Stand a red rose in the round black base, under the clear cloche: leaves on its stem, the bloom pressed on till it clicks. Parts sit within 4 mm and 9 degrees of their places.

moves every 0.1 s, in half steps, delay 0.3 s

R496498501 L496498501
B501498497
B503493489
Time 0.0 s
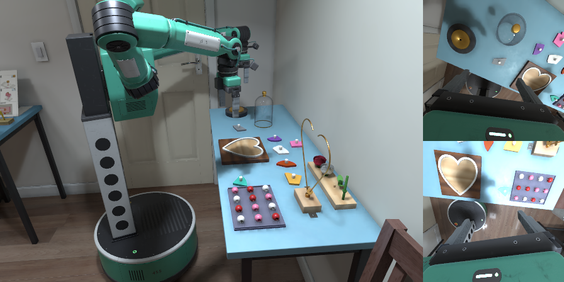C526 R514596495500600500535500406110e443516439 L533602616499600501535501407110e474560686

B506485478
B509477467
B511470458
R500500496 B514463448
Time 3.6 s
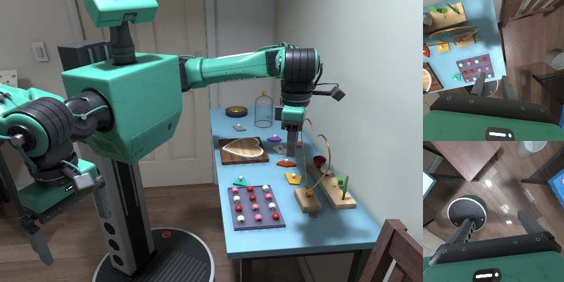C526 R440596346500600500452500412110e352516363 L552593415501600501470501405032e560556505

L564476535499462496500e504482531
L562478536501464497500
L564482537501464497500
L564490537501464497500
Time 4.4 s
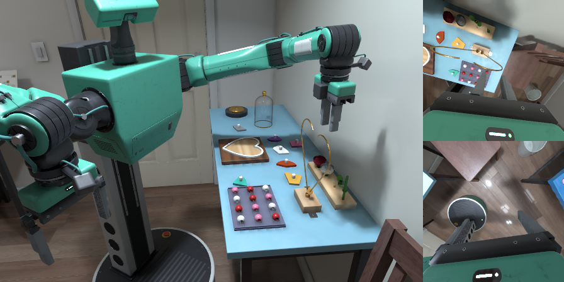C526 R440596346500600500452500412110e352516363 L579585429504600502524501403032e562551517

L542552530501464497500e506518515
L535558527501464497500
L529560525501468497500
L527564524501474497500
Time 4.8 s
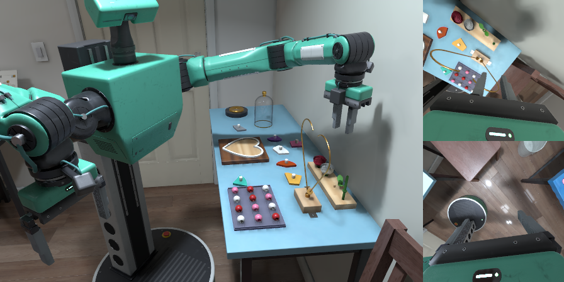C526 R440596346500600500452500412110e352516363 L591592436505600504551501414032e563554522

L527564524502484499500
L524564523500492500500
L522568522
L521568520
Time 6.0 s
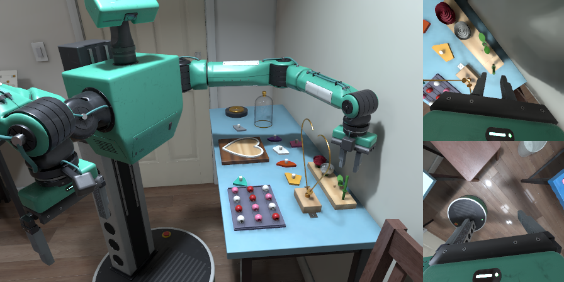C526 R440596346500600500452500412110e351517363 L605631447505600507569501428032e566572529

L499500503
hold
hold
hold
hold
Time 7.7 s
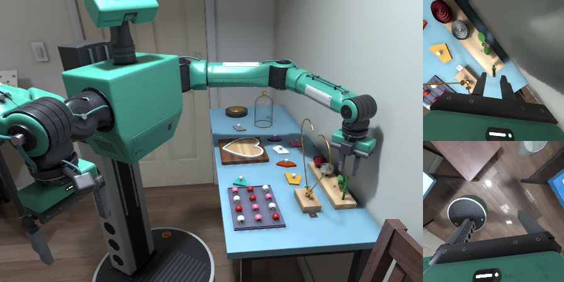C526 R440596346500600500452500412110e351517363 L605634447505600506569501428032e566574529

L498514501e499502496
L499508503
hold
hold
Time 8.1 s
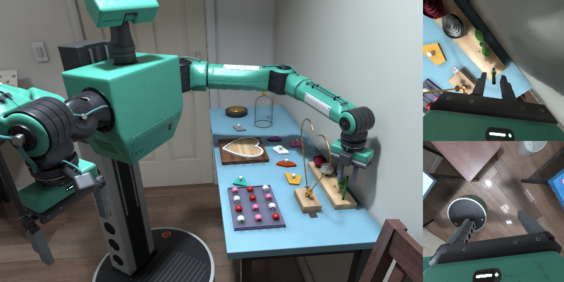C526 R440596346500600500452500412110e351516363 L605643447505600507569501428032e565578528

L499498503500500500474
hold
hold
hold
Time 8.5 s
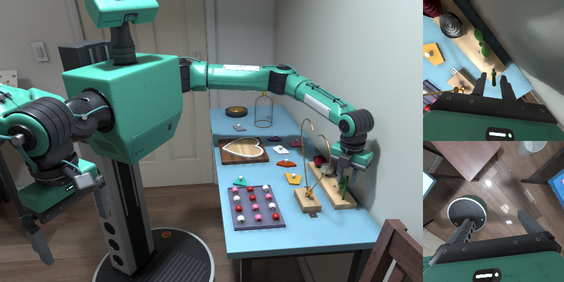C526 R440596346500600500452500412110e351517363 L605644447505600507569501428032e565579528

hold
hold
L499482503
L499462503
L500440504
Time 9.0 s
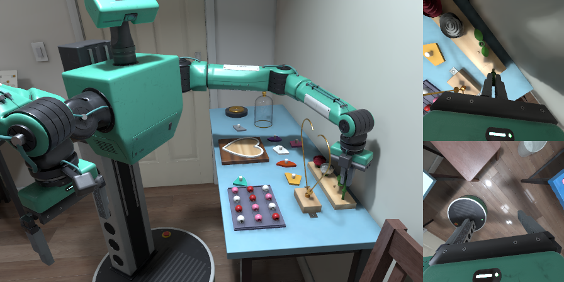C526 R440596346500600500452500412110e351517363 L605644447505600507569501428007e565579528

L496428512
L494430533
L489440558e500468560
L483452582
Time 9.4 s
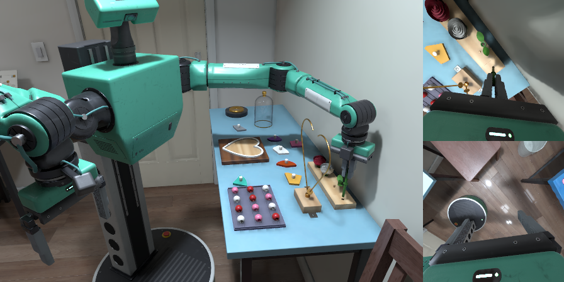C526 R440596346500600500452500412110e351517363 L605635447505600506569501428007e566576529

L478464595
L475474603
L472480606500500500500
L468484608e476492602
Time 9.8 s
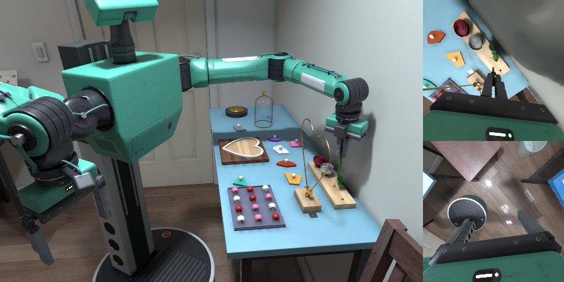C526 R440596346500600500452500412110e352516363 L601623463506600506569501428007e565569546

L467488606
L465490607
L465492605
L463496606
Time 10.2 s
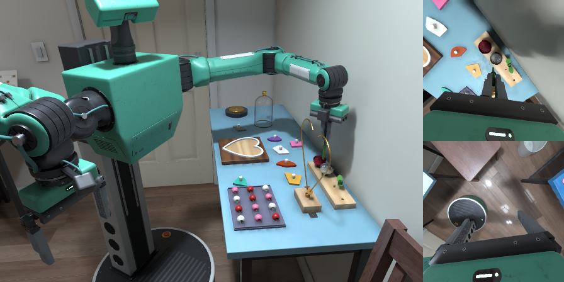C526 R440596346500600500452500412110e352517363 L595619485506600506569500428007e560568569

L461496606
L459496607
L459496603500502500500
L459498603
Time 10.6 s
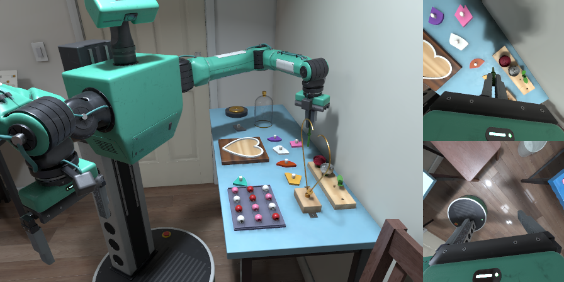C526 R440596346500600500452500412110e352517363 L588618504506600506569500428007e553568585

L457500603
L455498602
L457498601503502501500
L455498602
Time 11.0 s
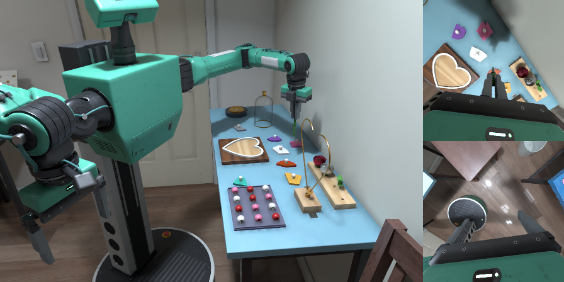C526 R440596346500600500452500412110e352517363 L579618527506600506569500427007e538570605

L455500602
L454500600500502500500
Re501500497 L454498600e395514549
L456498600500502500500
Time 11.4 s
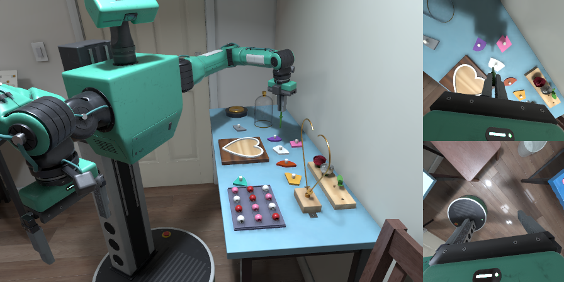C526 R440596346500600500452500412110e352517363 L570618548506600506568501427007e519572621

L457500601500502500500
L455500602501502502500
L455498602503502501500e395514518
L457498601502504499500e397518511
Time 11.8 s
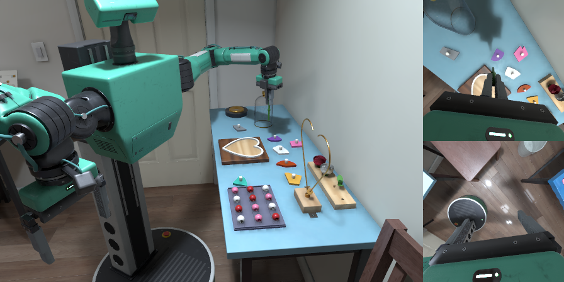C526 R440596346500600500452500412110e352517363 L561618570506600506567500426007e496574631

L459500601e401514505
L457502603e403510500
L457502603500502500500e410508495
L459502603e422506493
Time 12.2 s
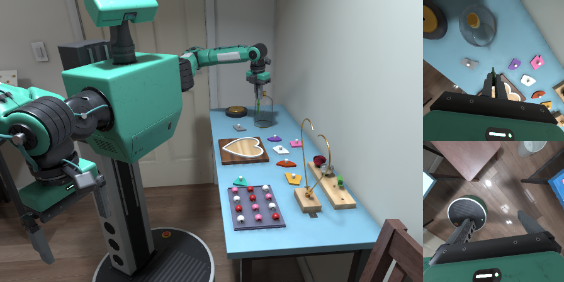C526 R440596346500600500452500412110e352517362 L551618591506600506565500424007e472577636

L460502604503502501500e430506492
L463502606e438504490
L465504605e446500489
L466508604500500500500e457504489
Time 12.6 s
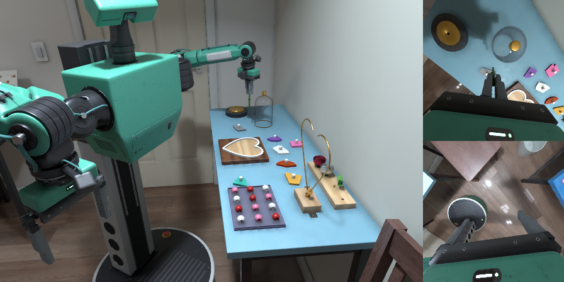C526 R440596346500600500452500412110e352517363 L541619616506600506564501423007e449580634

L466510604500502500500e466506490
L471514604
L474520601
L478528591
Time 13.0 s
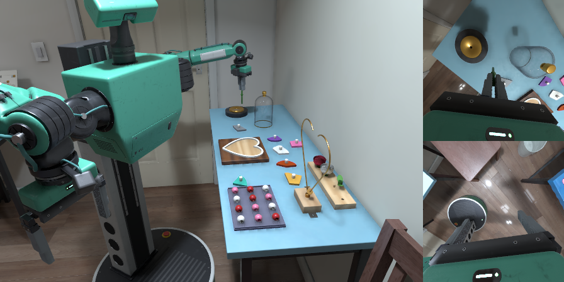C526 R440596346500600500452500412110e352517362 L535620636506600505563500423007e441580633

L482534572
L489532548
L495526526e502514499
L499518509
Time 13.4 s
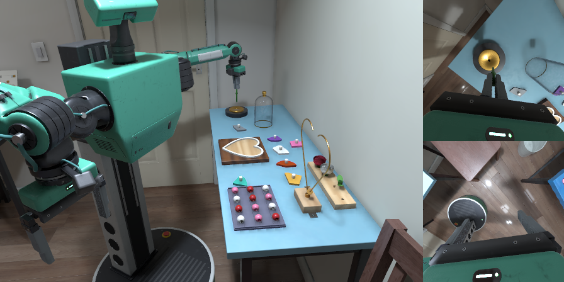C526 R440596346500600500452500412110e352516362 L529625656506600505563500422007e437580631

L499510503502500499500
L500504500
L499502498
hold
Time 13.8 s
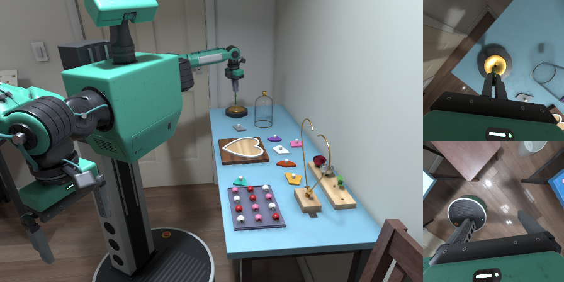C526 R440596346500600500452500412110e352516362 L528631661506600506563501422007e436583631

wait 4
L501500497
hold
hold
hold
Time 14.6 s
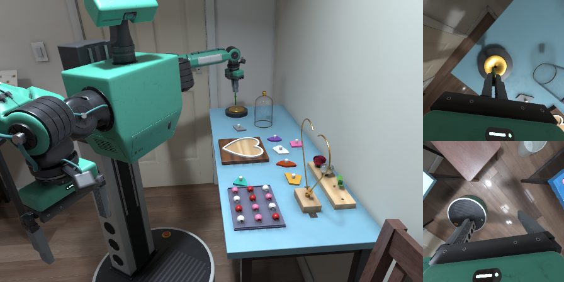C526 R440596346500600500452500412110e352516362 L528631661506600506563501422007e436583631

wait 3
L501510493
L506520489
L505522491
L503520497
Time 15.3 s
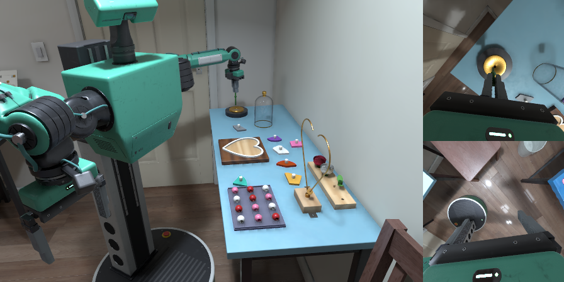C526 R440596346500600500452500412110e352516362 L528632661506600506563501422007e437583631

L500520500
L498522501
L497524499
L499524498
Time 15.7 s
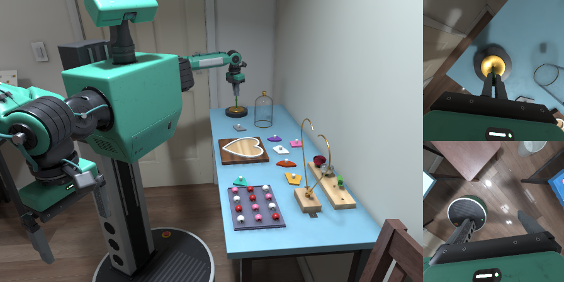C526 R440596346500600500452500412110e352516362 L530637659506600506563501422007e437584631

L500518500
L500512500
hold
hold
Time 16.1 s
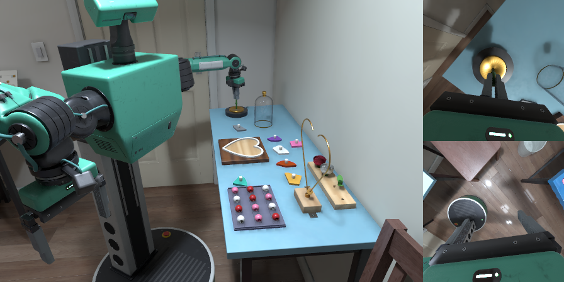C526 R440596346500600500452500412110e352516362 L529642659506600506563501422007e437585631

hold
L500502500500500500525
Le497506499
hold
hold
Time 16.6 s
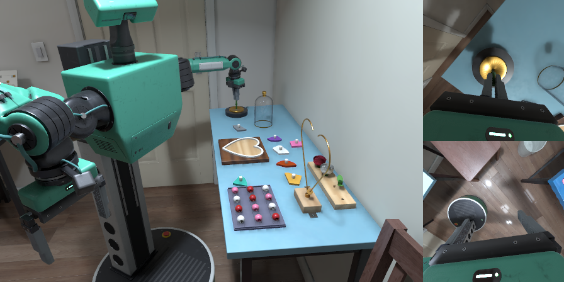C526 R440596346500600500452500412110e352516362 L529643659506600506563501422007e437586631

L497488499
L497472499
L501452493
L507436480e503484503
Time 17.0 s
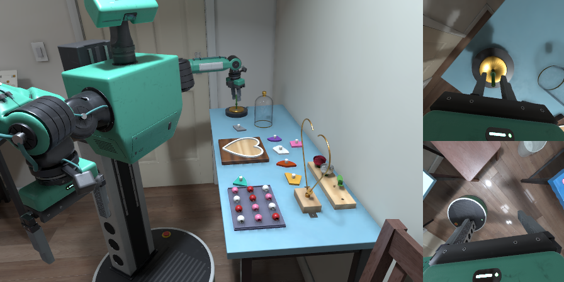C526 R440596346500600500452500412110e352517363 L529643659506600506563501422032e437586631

L515432457e510486504
L526442431e517490506
L535454410500502500491
L540464402499502498500
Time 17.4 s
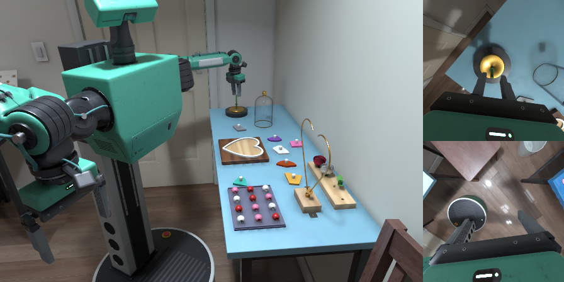C526 R440596346500600500452500412110e352517362 L530634658506600506563501422032e437584631

L541474399501502497500
L543480399e543496511
L543484399501502497500e556498510
L546486400501502497500e562500510
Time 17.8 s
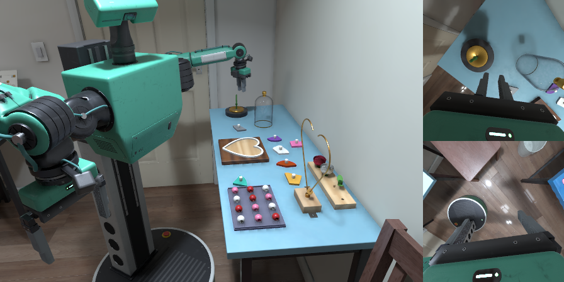C526 R440596346500600500452500412110e352517362 L537624640507600507562501422023e442581633

L548488399501502497500e568498509
L548490399500502496500e578492505
L548490399502502495500e583490503
L548490401502504495500e588492499
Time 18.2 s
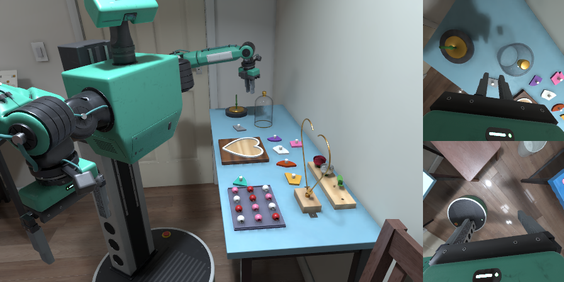C526 R440596346500600500452500412110e352517362 L547620619508599508561501421023e453580635

L550492400502504495500e597490494
L550494404504504494500e601484488
L552496404504504494500e605486482
L552494404502504495500
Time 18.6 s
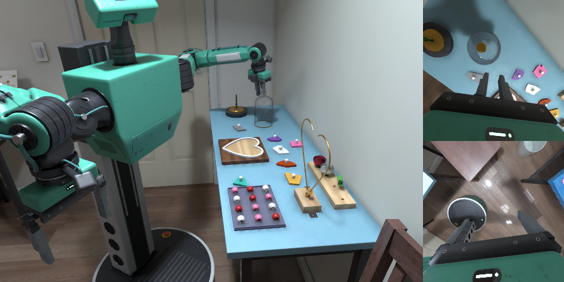C526 R440596346500600500452500412110e352517363 L558618597512599510560501420023e471578636

L554494403502502495500
L552496404502502495500
L554496403502502495500
L554496403500502496500
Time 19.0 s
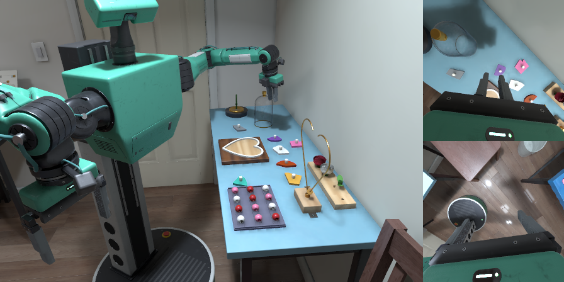C526 R440596346500600500452500412110e352517362 L569618577516598513558501418023e493575632

L554496403500502496500
L554498405500502496500
L553498406501502497500
L552500404501502497500e583484423
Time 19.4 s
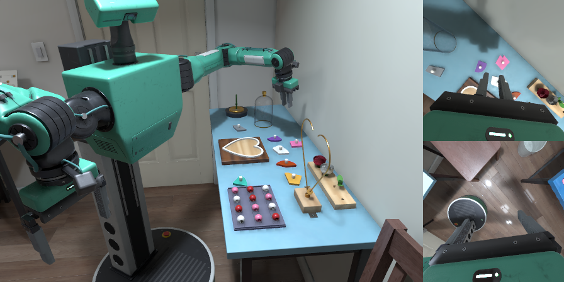C526 R440596346500600500452500412110e352517363 L581617556519597515557501418023e516572622

L549502403
L546502400
L540508400
L537512399
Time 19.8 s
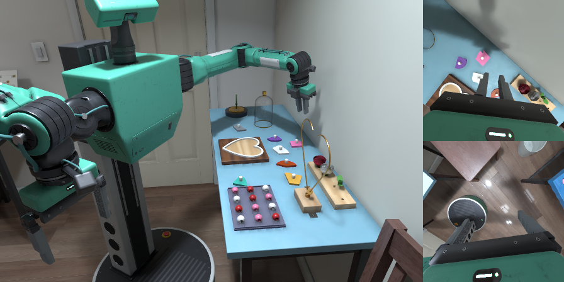C526 R440596346500600500452500412110e352517363 L593618536520597515556501417023e536570607

L530516404
L524518409
L517520418e537498420
Re503500497 L513520426e530500430
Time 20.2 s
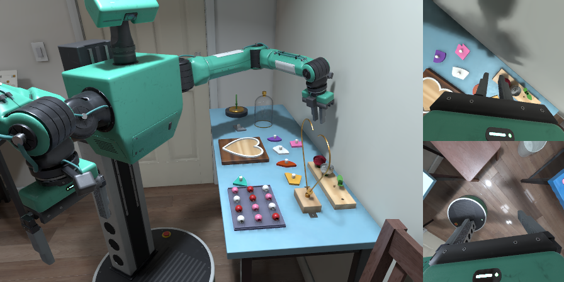C526 R440596346500600500452500412110e352517363 L603619514521597516556501417023e551568589

L509518432
L506522435
L505528438
L506528439
